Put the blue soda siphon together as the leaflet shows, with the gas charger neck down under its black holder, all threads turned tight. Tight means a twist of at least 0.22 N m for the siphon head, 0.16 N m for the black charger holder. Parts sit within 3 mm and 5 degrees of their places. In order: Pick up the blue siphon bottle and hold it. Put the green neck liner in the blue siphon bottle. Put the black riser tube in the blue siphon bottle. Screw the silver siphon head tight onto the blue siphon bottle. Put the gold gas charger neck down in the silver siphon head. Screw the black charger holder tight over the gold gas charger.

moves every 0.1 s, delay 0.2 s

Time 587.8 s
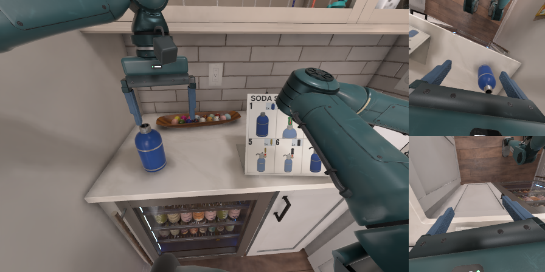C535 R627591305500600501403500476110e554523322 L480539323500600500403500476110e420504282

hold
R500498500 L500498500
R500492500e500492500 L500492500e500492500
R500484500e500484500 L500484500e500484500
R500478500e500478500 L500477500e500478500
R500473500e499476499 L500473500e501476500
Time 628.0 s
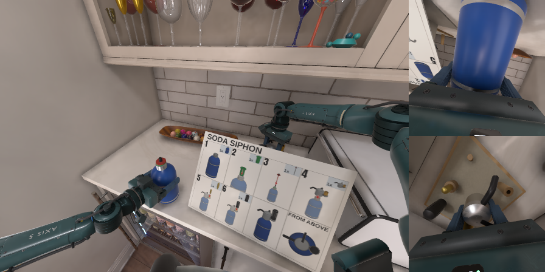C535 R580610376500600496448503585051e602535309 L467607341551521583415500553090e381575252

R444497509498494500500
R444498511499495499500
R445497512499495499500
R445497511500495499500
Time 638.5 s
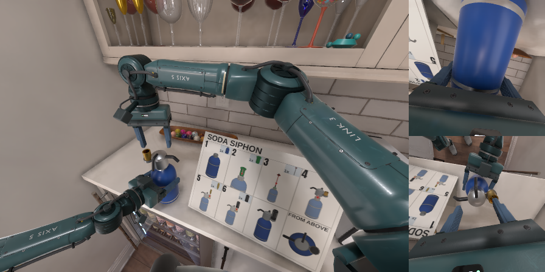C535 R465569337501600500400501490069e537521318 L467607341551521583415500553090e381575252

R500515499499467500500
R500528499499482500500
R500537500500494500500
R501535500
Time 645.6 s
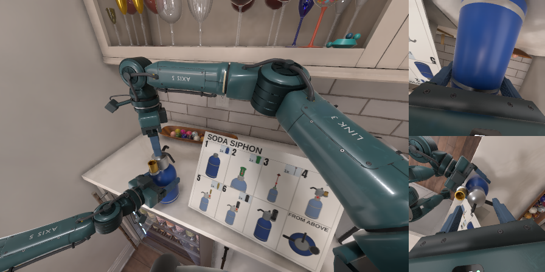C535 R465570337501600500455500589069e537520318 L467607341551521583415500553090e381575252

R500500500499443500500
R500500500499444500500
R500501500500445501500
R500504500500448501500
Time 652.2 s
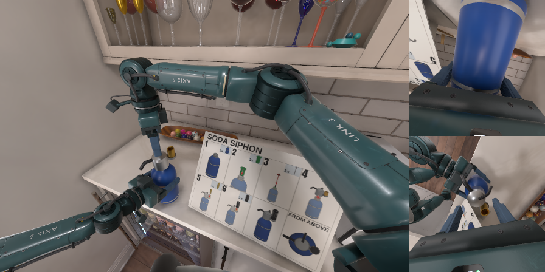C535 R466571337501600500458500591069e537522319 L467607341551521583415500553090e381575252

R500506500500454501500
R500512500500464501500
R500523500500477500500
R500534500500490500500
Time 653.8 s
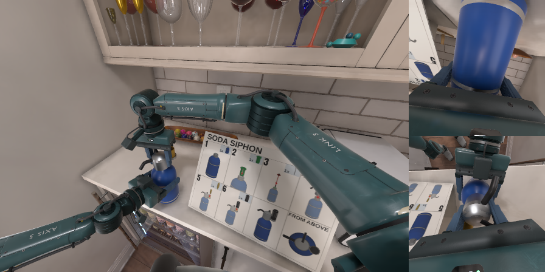C535 R466589337501600500402501522051e538534322 L467607341552521583415500553090e381575252

R500500500500547499500
R500500500500552499500
R500500500500553499500
R500500500500553499500
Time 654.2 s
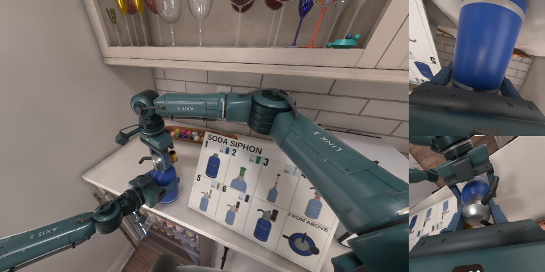C535 R466589337501600500429501570051e538533322 L467607341552521583415500553090e381575252

R500500500500554499500
R500500500500554499500
R500500500500551499500
R500500500500546499500e498493498
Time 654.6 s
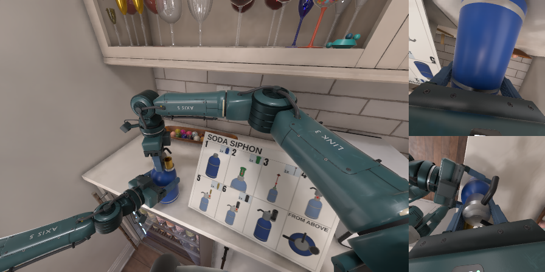C535 R466589337501600500499500600051e538532321 L467607341551521583415501553090e381575252

R500500500500538499500
R500500501500528499500
R500500501500522499500
R500500501500520499500
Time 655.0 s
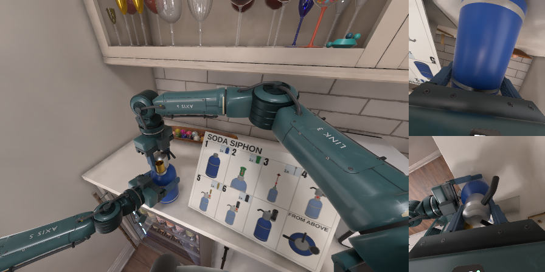C535 R466589337501600500557499582051e538530321 L467607341551521583415500553090e381575252

R501500501500519500500
R501500501500517500500
R500500501500512499500
R500500501
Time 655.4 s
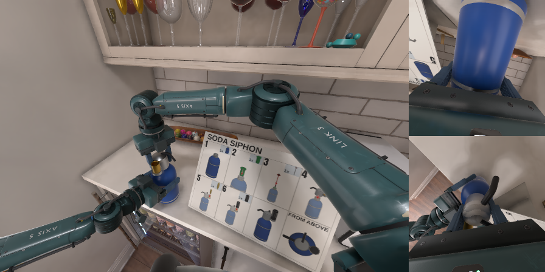C535 R466589337500600500577499563051e538529321 L467607341552521583415500553090e381575252

hold
hold
R501500501500506500500
R501500501500512499500
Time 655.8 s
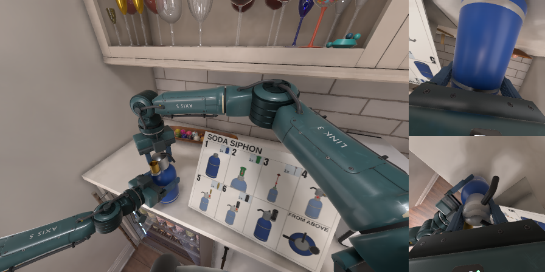C535 R465589337501600500582499557051e538528321 L467607341552521583415501553090e381575252

R500500501500516499500
R500500501500517499500
R501500501500517499500
R501500501500515500500
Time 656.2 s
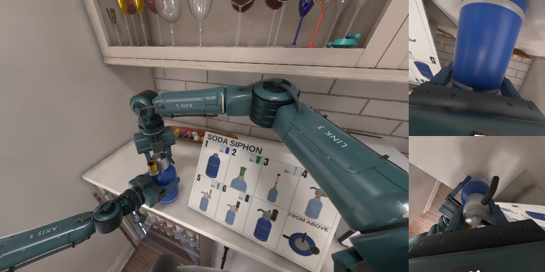C535 R465589337501600500591499542051e538528320 L467607341552521583415501553090e381575252

hold
R501500501500503499500
hold
hold
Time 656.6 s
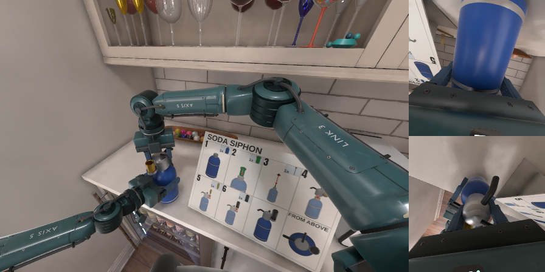C535 R465589337500600500597499526051e538528320 L467607341551521583415500553090e381575252

R501500501500505499500
R501500501500511499500
R501500501500516499500
R501500501500518499500
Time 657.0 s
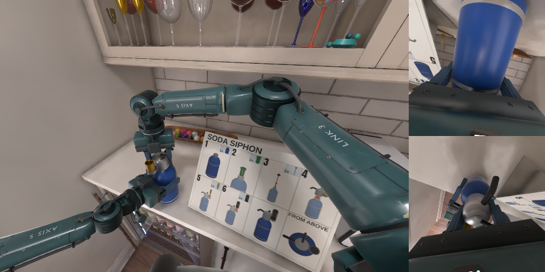C535 R465589337501600500598499520051e538527320 L467607341552521583415500553090e381575252

R501500501499518499500
R501501501499516499500
R501500501500511499500
hold
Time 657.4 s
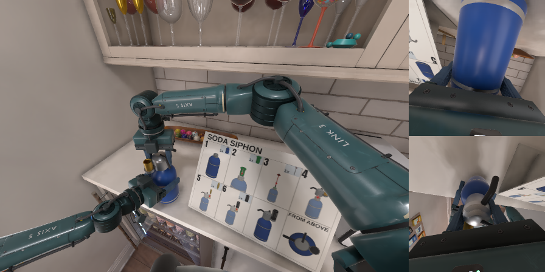C535 R466589337501600500600499499051e538527320 L468607341553521582416500555090e381575252

R500500501500504500500
hold
R500500501500503500514
hold
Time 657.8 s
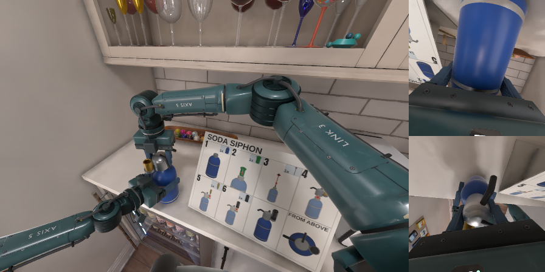C535 R466589337501600500600499494051e538527320 L468607341554521582416500555090e381575252

hold
hold
R500499500
R500492500
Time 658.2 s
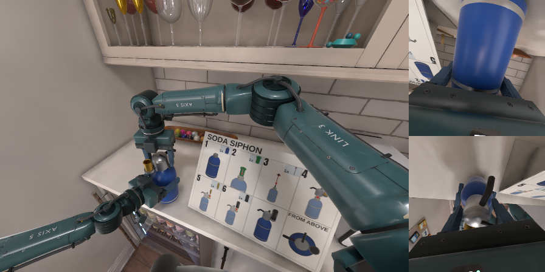C535 R466589337501600500600499492065e538527320 L467607341551521583415500553090e381575252

R500482500
R500469500
R500461500500500499468
R502466505500499499500
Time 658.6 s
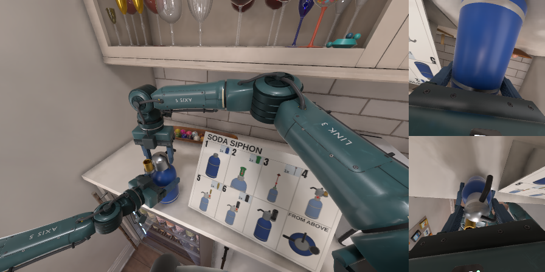C535 R466584337501600500600499491065e538525320 L467607341551521583415500553090e381575252

R506479511500497498500
R514493523501496497500
R519502534501495495500
R525512543500495494500
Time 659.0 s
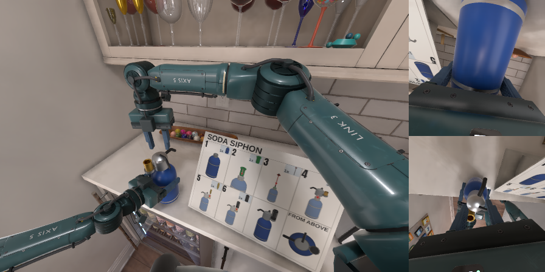C535 R467572340503600500600497494037e537520318 L467607341551521583415500553090e381575252

R527520546500495494500
R529528545501496495500
R529532542501497496500
R531533539501498497500
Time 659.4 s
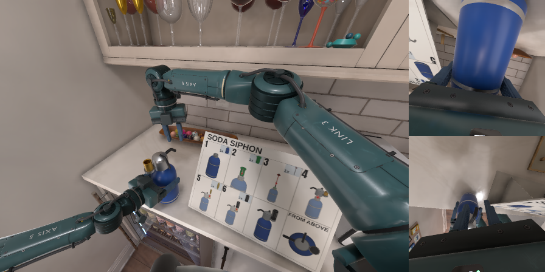C535 R478578358511599501599489501033e537524319 L467607341551521583415500553090e381575252

R534533536501499498500
R539532532
R543529528
R548522520499501501500
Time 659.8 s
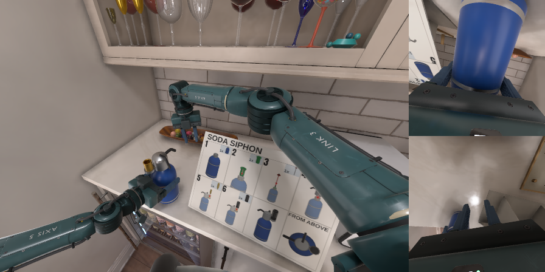C535 R492592374515599501599485503033e537533321 L467607341551521583415500553090e381575252

R553516513498502502500
R556509504499502502500
R558505496499502502500e558492499
R557503489499502502500
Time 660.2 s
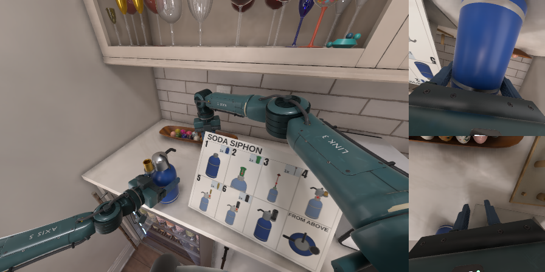C535 R513600381513599499599487502033e550538324 L467607341551521583415500553090e381575252

R556503484499502502500
R555503481500502502500
R554503478501502502500
R553503477501502502500
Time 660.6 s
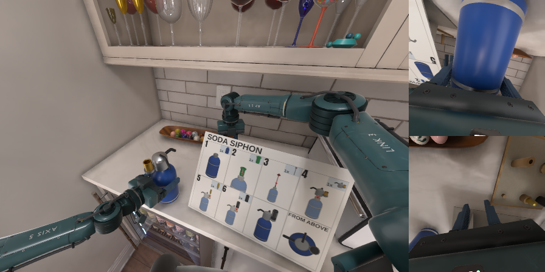C535 R537602376510599498599490499033e576535322 L467607341552521583415500553090e381575252

R553502477500502502500
R554501477500503503500
R553502476500503504500
R550504477500503504500
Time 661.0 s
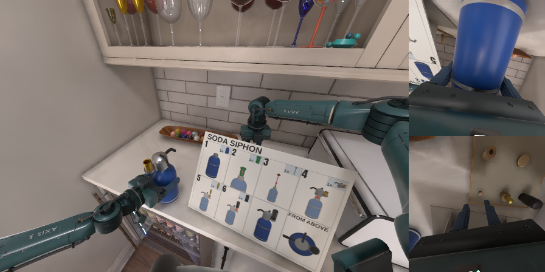C535 R559603366506600499600494496033e599535311 L467607341552521583415500553090e381575252

R544505480500502503500
R531508485500502502500
R518510491500502501500
R507507497
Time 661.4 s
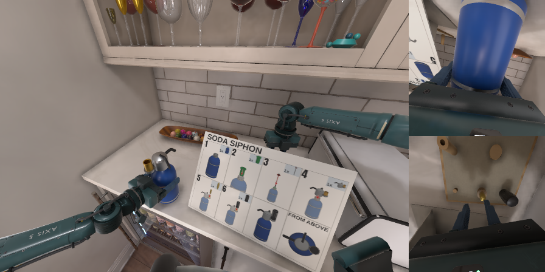C535 R579605357501600500600499492033e617538296 L467607341552521583415500553090e381575252

hold
R500500500
hold
R500501500
R499505501e498496502
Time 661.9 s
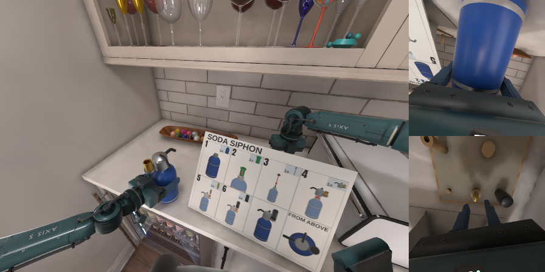C535 R582608355500600500600500491033e620540292 L467607341552521583415500553090e381575252

R499510502e497498504
R499515502
R499520502
R500522501
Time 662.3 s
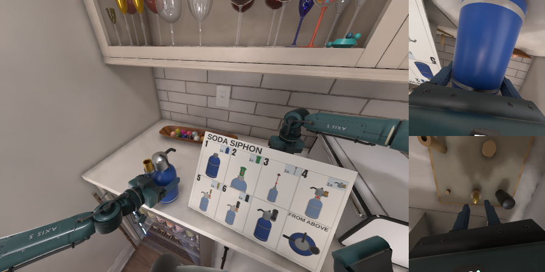C535 R582610356500600500600500491033e619539293 L467607341552521583415500553090e381575252

R500521500
R500517500
R500513500
R500508500
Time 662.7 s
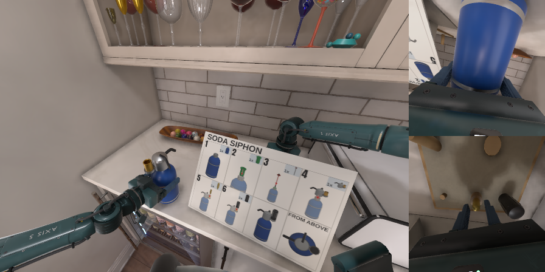C535 R582619356500600499600500491033e618541295 L467607341552521583415500553090e381575252

hold
hold
R500499499500500500475
hold
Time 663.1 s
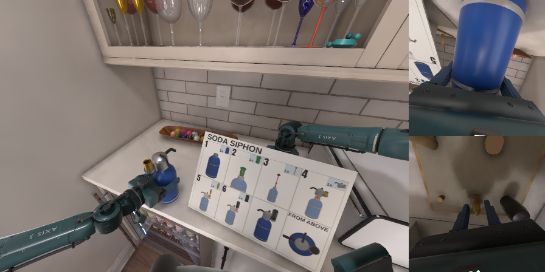C535 R582622356500600500600500491033e617542295 L467607341552521583415500553090e381575252

R500500500
hold
hold
hold
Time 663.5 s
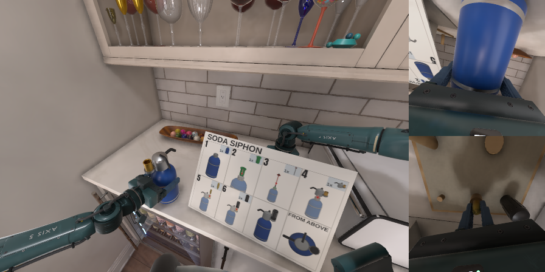C535 R582622356500600500600500491017e617542295 L467607341552521583415500553090e381575252

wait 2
R500492500
R500483501
R498475502500498500500
R494473502499496499500
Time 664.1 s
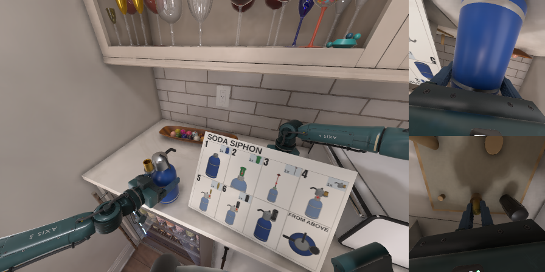C535 R582620356500600500600500491016e618542295 L467607341552521583415500553090e381575252

R485477506499493499500
R474484511498491500500
R462489516497489500500e473490528
R452492519497489500500
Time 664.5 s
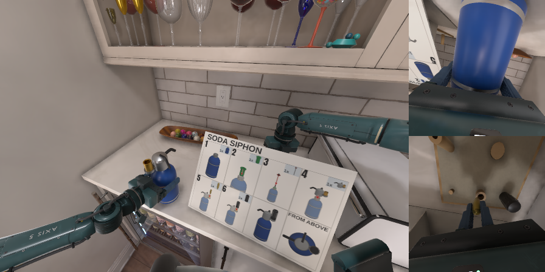C535 R577610358501600499600499498016e617539296 L467607341551521583415500553090e381575252

R447492521498489500500
R447493521498489500500
R447492521498490501500
R447493520498491501500
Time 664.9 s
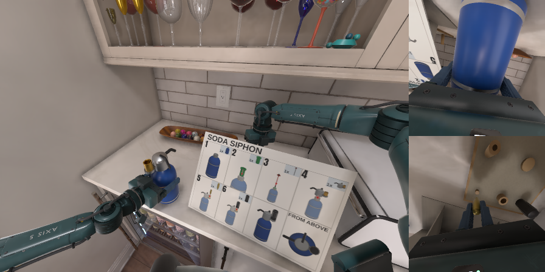C535 R558606366502600495599499514016e603536309 L467607341551521583415500553090e381575252

R446492519498491500500
R447493518499490500500
R445493516500490500500
R445495513500489499500
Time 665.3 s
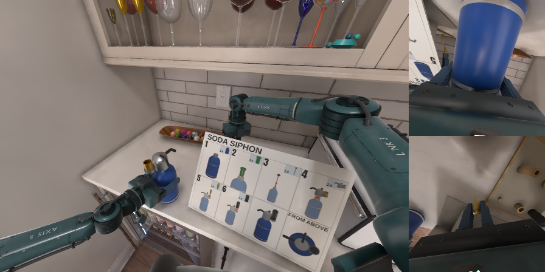C535 R535603375502600491596500528016e582537320 L467607341551521583415500553090e381575252

R444496507502487499500
R444495502503486499500
R446492495504485498500
R447487489504484498500
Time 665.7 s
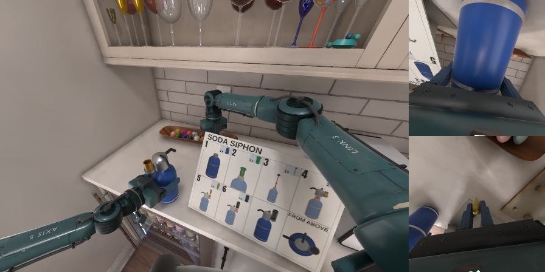C535 R512601379505600493589499545016e558539324 L467607341551521583415500553090e381575252

R452478484504484500500
R457470481503485502500
R463463478502486502500
R467460475501487502500
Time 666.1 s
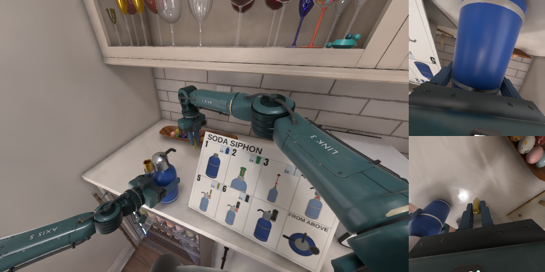C535 R490594374507600500577495564016e541536322 L467607341551521583415500553090e381575252

R470459472501487502500e492474492
R472460470501487502500e493474491
R473464466501488502500
R473468462501488502500
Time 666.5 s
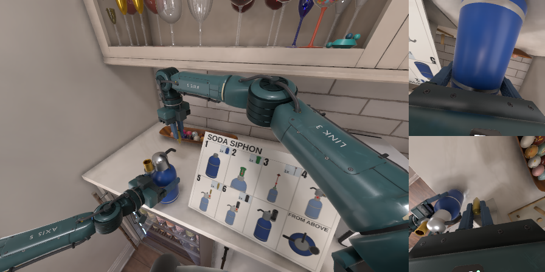C535 R476577364504600503563495577016e536527320 L467607341551521583415500553090e381575252

R474474456500488501500
R476481452498488500500
R478490451497488501500
R480497455496487501500
